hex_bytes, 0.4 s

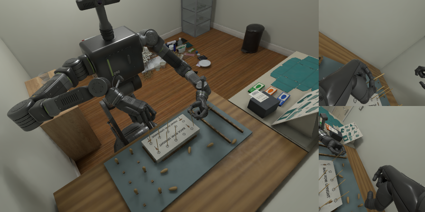R -113 580 465, 24 94 -23, 93 -29 -22, 19, tips 16 23 106, 17 70 107, 6 44 74, -10 40 66, -21 39 59. L 81 705 586, -81 4 -59, -59 2 81, 0, tips 18 -39 105, 19 -52 107, 6 -45 64, -10 -41 58, -22 -41 52. Base. Camera 878, -7 72 69, 100 10 0

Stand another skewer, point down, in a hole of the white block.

7F87F9800800800800CBE8008008008008008008008008008008008008008008007B88009AF8269D0833FFF800800800800800800800800800800800800800800800800800800
